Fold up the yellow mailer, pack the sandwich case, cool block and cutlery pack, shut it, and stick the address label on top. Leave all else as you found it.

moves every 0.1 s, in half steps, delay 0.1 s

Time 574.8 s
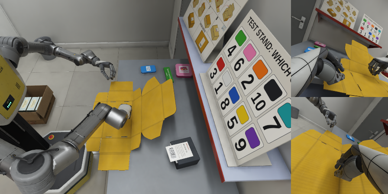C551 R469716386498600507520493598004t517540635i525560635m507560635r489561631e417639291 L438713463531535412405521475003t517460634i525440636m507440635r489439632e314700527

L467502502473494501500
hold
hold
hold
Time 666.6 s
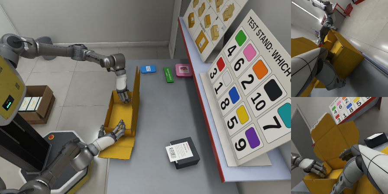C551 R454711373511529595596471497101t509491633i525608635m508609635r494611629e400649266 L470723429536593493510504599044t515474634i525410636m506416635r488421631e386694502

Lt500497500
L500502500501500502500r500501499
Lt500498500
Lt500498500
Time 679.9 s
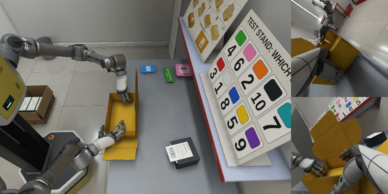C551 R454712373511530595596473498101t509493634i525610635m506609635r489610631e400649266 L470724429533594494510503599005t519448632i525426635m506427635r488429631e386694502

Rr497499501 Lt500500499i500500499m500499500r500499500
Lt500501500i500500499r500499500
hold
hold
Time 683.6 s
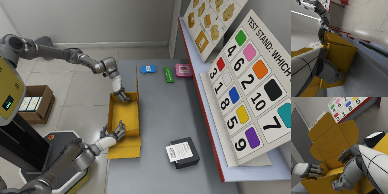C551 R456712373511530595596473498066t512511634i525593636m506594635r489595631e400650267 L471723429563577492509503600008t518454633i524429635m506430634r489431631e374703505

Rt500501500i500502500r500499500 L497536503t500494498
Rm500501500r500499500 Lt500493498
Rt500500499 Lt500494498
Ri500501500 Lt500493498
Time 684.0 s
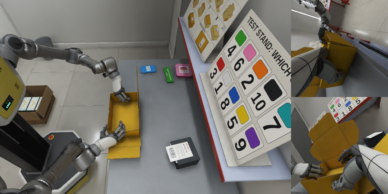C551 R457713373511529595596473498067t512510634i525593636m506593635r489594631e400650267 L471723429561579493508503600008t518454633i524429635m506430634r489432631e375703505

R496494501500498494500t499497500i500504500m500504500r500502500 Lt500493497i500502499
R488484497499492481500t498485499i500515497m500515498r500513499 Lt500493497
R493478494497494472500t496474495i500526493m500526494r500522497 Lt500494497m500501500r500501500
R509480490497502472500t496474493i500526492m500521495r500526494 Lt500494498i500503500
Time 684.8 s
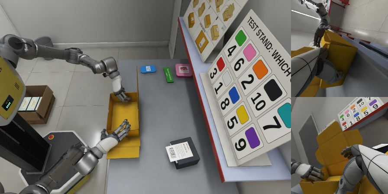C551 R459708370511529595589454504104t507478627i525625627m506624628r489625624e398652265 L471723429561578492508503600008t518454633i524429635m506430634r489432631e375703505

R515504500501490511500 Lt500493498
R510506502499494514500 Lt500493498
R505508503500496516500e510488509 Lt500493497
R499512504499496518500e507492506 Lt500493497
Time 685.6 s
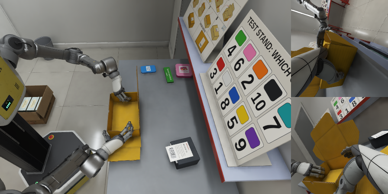C551 R461712369497529596596473511104t507477627i525625627m507625628r493627623e400650266 L471723429562579493508503600008t518454633i524430635m506430634r489433631e375703505

Rr496498501 Lt500492497
Lt500492497
R500508502500500506500r495497501 Lt500492497
R501508502t500502500i500496503m499497502r494495503 L500530502t500496499i500501500
R504508501t501506502i500494504m499493505r495492506 L500524502t500501500i500501500
R506508500501498504500t501509504i500493504m499490506r495489508 L500518502i500499500m500499500r500499500
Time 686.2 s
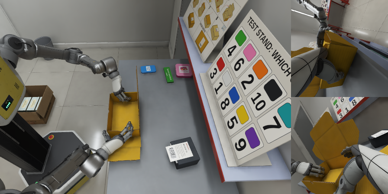C551 R461712369497530595596473511104t507478627i525624628m507625628r494626623e400650266 L470723429562579493508503600008t518454633i524430635m506430634r489433631e375703505

R507508498t501509505i500493504m499494503r495494504 L500510502t500501500
R504508499t500504503i500496502m499497501r494493504 L499508504i500498500m500498500r500498500
R504508499500500506500t499499498r494493504 Lt500501500
R504508499t499505500i500495501m498498500 Lm500499500
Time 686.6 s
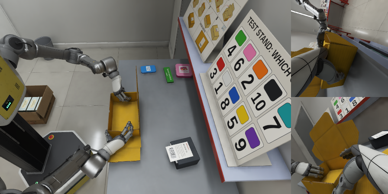C551 R463712369497530595595472512104t508484631i525616633m508617633r495620628e400650266 L471723429563577493509502600011t517456633i524428635m506429634r489432631e374703505

R504508499501500504500t499503499i500498500 Li500501500m500501500
Rt500508502i500494503m498495502r494494502 Lt499503500m500502500
R502508500t499509502i500495502r494492502 Lt499508501m500502501
Rt499509502i500494502m499496502 Lt498509501i500501500
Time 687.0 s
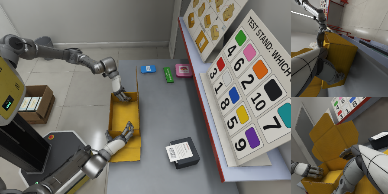C551 R464711369497530595595471512104t508486630i525613634m508615633r495616630e400650266 L471722429564576493509502600012t517458633i524428635m506430634r489431631e374703505

Rt499510503i500494502m499495502r494493501 Li500502501m500501501
Rt499511502i500498500m499495501r494493502 Lt499504500i500502500
Rt499512503i500499500m499495501r494492502 Li500502500
Rt499509502i500501500r494492502
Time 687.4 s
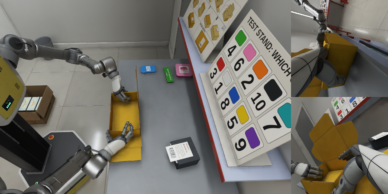C551 R464711368497530595595471512102t509488631i524603637m508610635r494614629e400650266 L471722429564576493509502600020t516467634i525430636m506431635r489431631e374703505

Rt499505501i500503499m499499500
Rt499503500i500504499m499501500
Rt499500500i500504499 Lt500497500m500504500r500503500
Rm499502500 Lt501495500m500505500r500505500
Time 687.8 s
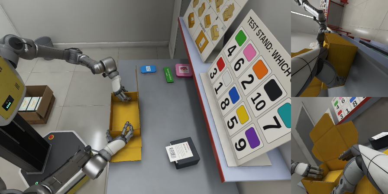C551 R464711368496530595595471513101t509489632i524603638m508609635r494613629e400650266 L471722429564576493509502600021t516468634i525430636m506431635r489431631e374703505

R498510501t499500500i501505499 Li501500500m500505500
Lt501496500m500500499r500505500
Rt500500499 L497514503t501496500r500505500
Ri500502499 L499518504r499500500
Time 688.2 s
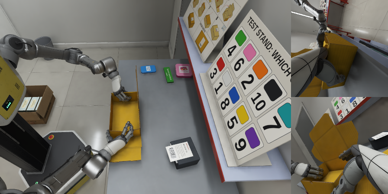C551 R464711368497530595595471512104t508487631i525608636m508610635r494613629e400650266 L471722429564576493509502600014t516463634i525430636m506434636r489435632e374703505

L499522504t501496500i499500500
Rt500501501 L497524503
Rt500505502i500505498m499502499r495502501 L497528503t501497500
Rt500506502i500505498 L499532504t501497500
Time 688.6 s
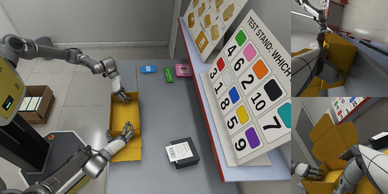C551 R464711368497529595595471512104t508486630i525605637m508610635r494613629e400650266 L471723429564577493509502600010t517458634i525430636m506433635r488435632e374703505

R498510501t500504501i500502499m499499500r495492502 L499534504t500497499i500503499r501501499
Rt499501500r495488503 Lt501491496i500506498m500502499r501502499
Rt499500500i500503499 Lt501485494i499509498m500504499
Rt499499500i501505499 Lt501484494i499508498
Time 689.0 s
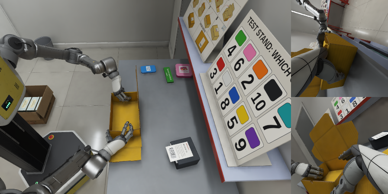C551 R464711368497530595595471512102t509489632i524603637m508611635r494615629e400650266 L470723428563578492509503600009t517457634i525432635m506433635r489436631e374703505

Ri501506498 Lt501485494
L499526504t501493497i500504498m500501499r500501500
Rt500500499m499501500 L499516504t500501500i500499500m500499500r500499500
L499510504502500492500
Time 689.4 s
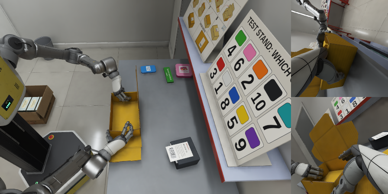C551 R464711368497530595595471512104t508487631i525605637m508610635r494614629e400650266 L470723428562578492509503600007t517457634i525433635m506434635r489436631e374703505

Ri500505498 L498506501502496500500t500501500i500499500m500499500r500499500
L497504497501492513500t500501500i500499500m500499500r500499500
Rt500502501i500504499m499500500 L498504493500490525500
Rt500504501i500503499m499499500 L496502491500486533500e535488476
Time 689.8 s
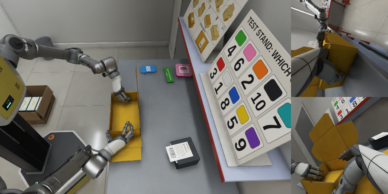C551 R464711369497530595595471512104t508486630i525605637m508610635r494613629e400650266 L470723429558581495505503600011t517458634i525430635m506432635r489434631e376702504

Rt500504501 L496502491500484539500e537486474
Rt500503501i500502499 L496500493500488531500
Rt500501501i500504499m499500500 Li500501499
Ri500505498 L498500500499498504500t501496499i500502500
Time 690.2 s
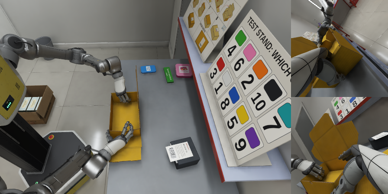C551 R464711369497530595595471512103t509487631i524603637m508610635r494613629e400650266 L469724427536593499495503600015t516462634i525430635m506432635r489433631e383699500

Rt500501500m499501500 L498500500i500502500
Rt500501500i500504499 Lt501495498i500502500r500501499
Lt501494499
Rt499500500 Lt500499499i500499500m500503500
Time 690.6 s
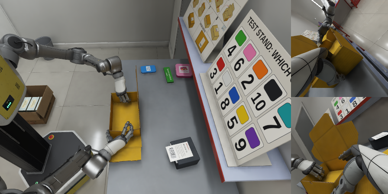C551 R464711369497530595595471512104t508486631i524605637m508610635r494613629e400650266 L468724427534594499494503600014t517462634i525432635m506432635r489433631e383699500

Lt500501500m500504500r500499501
Lm500505500
Lt501491497i500503499m500501499
Lt503476492i499511497m500503498r500503499
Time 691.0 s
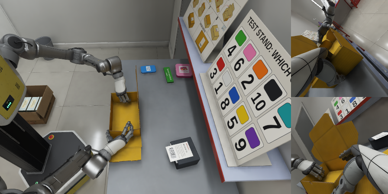C551 R464711369497530595595471512104t508486631i524610636m508610635r494613629e400650266 L468724427534594499494503600014t516463634i525431635m506434636r489433632e383699500

Lt504465484i498518494m500507496r500506498
Lt504465483i498516494m500509496
Lt503470485i498516494m500510496r500504499
Lt503470485
Lt503470484m499509496r500504499
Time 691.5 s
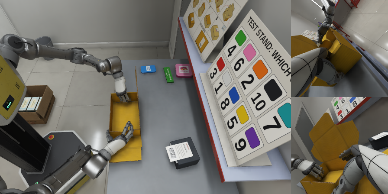C551 R464711369497530595595471512104t508486631i524610636m508610635r494613629e400650266 L468725427534594499494503600003t518456633i524436634m507436634r489435631e383699500

Lt503469484
L497500497501500490500t502475488i498511495m499506497
L495500495503500474500t501480491i499509497m500505498r500503499
L494502492503500464500t500483493i499507497m500504498
L494504492502500459500t500485494i499506498r500502499
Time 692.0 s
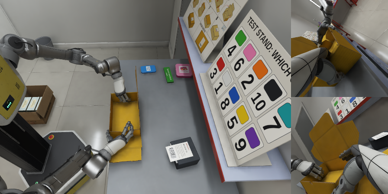C551 R464711369497530595595471512104t508486631i524610636m508610635r494613629e400650266 L468725427542591500494503600004t517456633i524437634m506436634r489436631e380701501

L496506493501500463500t500486495i499505499m500503499
L497510495502498469500t500487495i500504499m500502499
L499516496503498478500t499487495i500503499r500501500
L500524498t500487495i500501499m500501500r500499500
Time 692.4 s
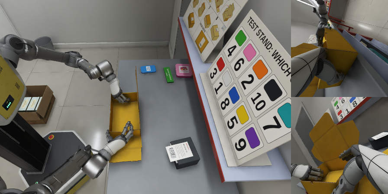C551 R464711369497530595595471512104t508486631i524610636m508610635r494613629e400650266 L468724426563578502494503600005t517459634i524438634m506437634r489437631e372708501

Ri500504498m499504499r495502501 L502526499t501486495i499501499r499500500
Lt501486495
Rr495501501 L502524500501502490500t501486495i500501500
Rt500502501i501505498r497498501 Lt501486495
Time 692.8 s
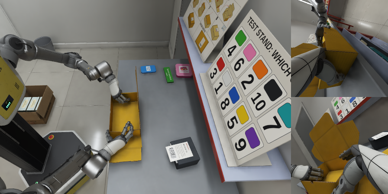C551 R464711369497530595595471512104t508486631i524609636m508614634r494618629e400650266 L468725426563577504492501600006t517459634i524438633m506437634r488437631e372709500

Lt501487496r501500500
Rr495496502 L502528499t501487496
R500506502r494496502 L502534500t501487496
Rt500502501r493495502 L502534500t501486496
R502502500500500500500r493495503 L502502500500500500500t501486496
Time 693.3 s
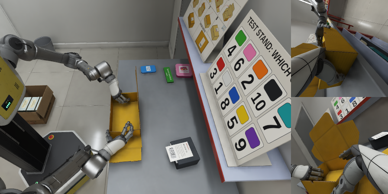C551 R464711369497530595595471512104t508487631i525610636m508614634r494618629e400650266 L468725426564577504492501600006t517460634i524438634m506437634r489437631e372709500

Rr493494503 Lt501486495m500500499
Rt500504501r492494503 Lt501486495i500503499m500502499
Rt501505502r492494502 Lt501486495
Rr491494502 Lt501487495
